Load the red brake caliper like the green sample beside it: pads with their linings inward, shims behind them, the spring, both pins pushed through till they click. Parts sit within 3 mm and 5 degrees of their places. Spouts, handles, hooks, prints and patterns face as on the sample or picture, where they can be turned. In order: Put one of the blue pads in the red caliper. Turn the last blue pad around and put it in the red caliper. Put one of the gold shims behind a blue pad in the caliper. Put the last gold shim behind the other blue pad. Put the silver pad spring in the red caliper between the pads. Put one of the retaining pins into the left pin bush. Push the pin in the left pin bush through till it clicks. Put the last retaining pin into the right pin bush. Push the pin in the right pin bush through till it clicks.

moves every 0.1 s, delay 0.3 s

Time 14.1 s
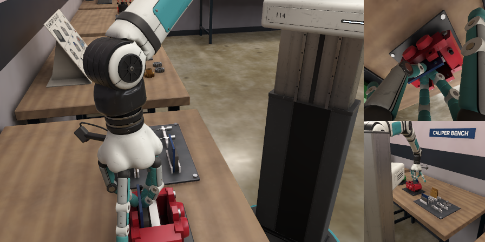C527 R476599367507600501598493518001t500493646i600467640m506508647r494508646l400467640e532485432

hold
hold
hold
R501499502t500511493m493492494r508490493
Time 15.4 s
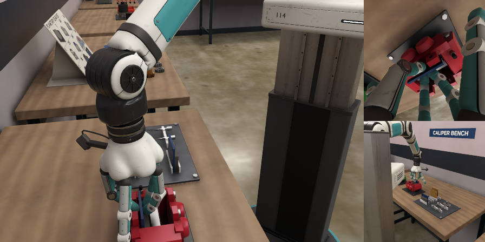C527 R476602367507600501598493518008t500490645i600467640m508510647r493510647l400467640e532487432

Ri506498495l494498495
hold
Ri503499498l497499498
hold
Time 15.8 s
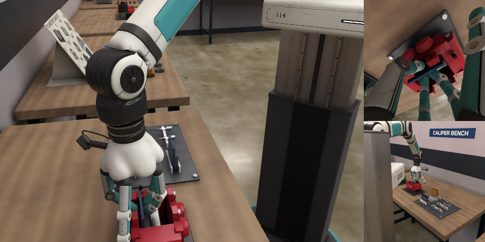C527 R476602367507600501598493518012t500487646i603467637m509512647r492512646l397467637e532487432

hold
R500493501t500499501
R500485502
R501473507t500499500i502499498l498499498
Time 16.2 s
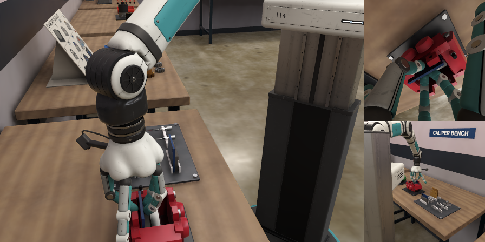C527 R476602367507600501598493518012t500487646i607465635m509512647r492512646l393465635e532487432

R503466515t500498500i503499497m500501500r499501500l497499497
R506474532500500501500t500497500i504499496m501502500r498502500l496499496
R509490548500500501500i504499497l496499497
R511500558500500501500i503499497r499501500l497499498
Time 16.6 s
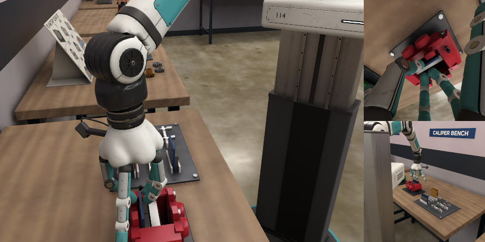C527 R477594369506600500598494518013t500486646i606465635m509512647r492512647l394465635e532481433

R510503561500500502500i504499497l496499497
R511504563i505498496l496499496
R512504563500500501500
R512506562500500501500l497499497
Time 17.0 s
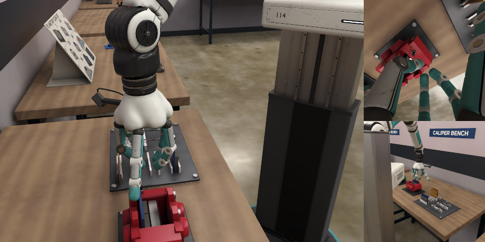C527 R481590392504600500598496518017t500484647i609465633m510514647r490513646l391465633e534459444

R512508561500500502500
R510512555
R509515546501500501500
R506514532
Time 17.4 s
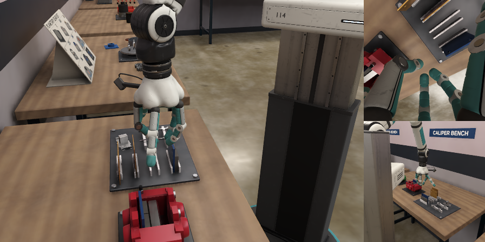C527 R486593418501600499598499518017t500483647i612463630m510514647r490513646l388464630e533448455

R504509520
R502504510
R502501504500500501500
hold
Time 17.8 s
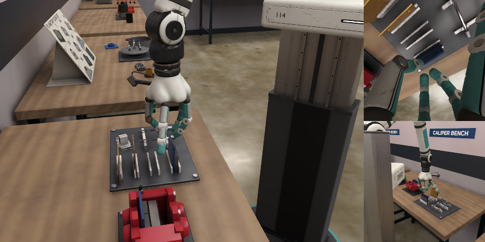C527 R488599433501600500598499518017t500483647i612463630m510514647r490513646l388464629e531447460

hold
hold
hold
hold
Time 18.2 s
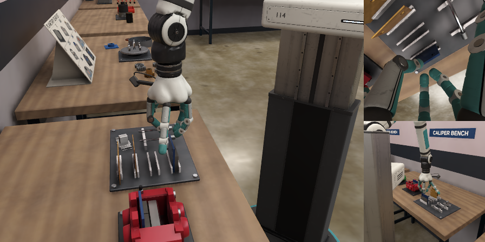C527 R489599434500600500598500518017t500483647i612463630m510514647r490513646l388464629e531447460

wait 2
R501505500
R501511500
R500514501
R500514501500500500500
R501513501
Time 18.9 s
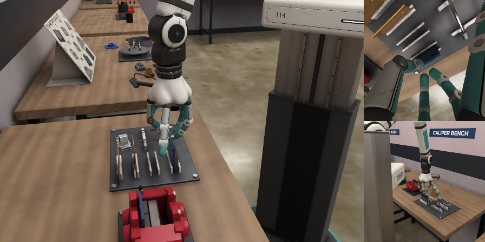C527 R489602434500600500598500518017t500483647i612463630m510514647r490513646l388464629e530449459

R501510501
R501505501
hold
hold
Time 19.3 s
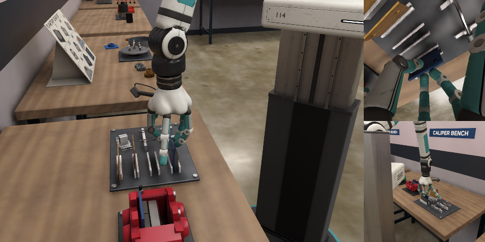C527 R489608434500600500598500518017t500483647i612463630m510514647r490513646l388464629e527453457

Rt500503500m498497500r502497500
Rt500505500m497496500r503496500
Rt500505500m497496500r503496500
Rt500505500m496495500r503496500
Rt500505500m496495500r503496500
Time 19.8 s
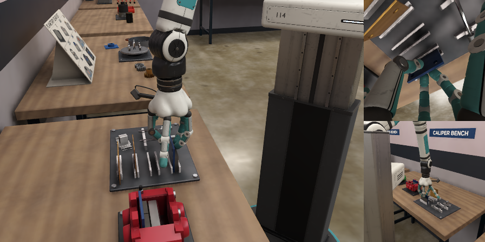C527 R489608434500600500598500518014t500485647i612463630m509513647r491512647l388464629e527454457

Rt500505500m496495500r504495500
Rt500502499m496495500r502498499
Rt500506496i500501500m495494495r504495496l502500502
Rt500511492i497501503m493491491r507491492l506502505
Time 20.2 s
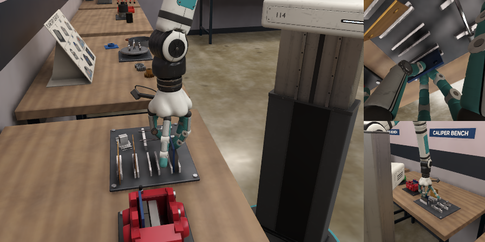C527 R489608434500600500598500518005t500491648i612463630m507508649r493508648l388464629e527454457

Rt500514491i494502505m492490490r509490491
Ri493502505r508490492l506502505
Ri494502505l506502505
Ri494502504m492490493l506502505
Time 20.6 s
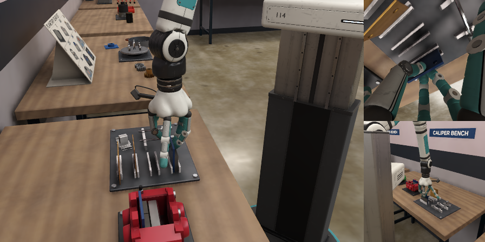C527 R489608434500600500598500518002t500492646i608465634m506508647r494508647l392465634e527454457

Ri494502504l506502504
Rl506502504
Ri495502503l505502503
Ri495502503l506502503
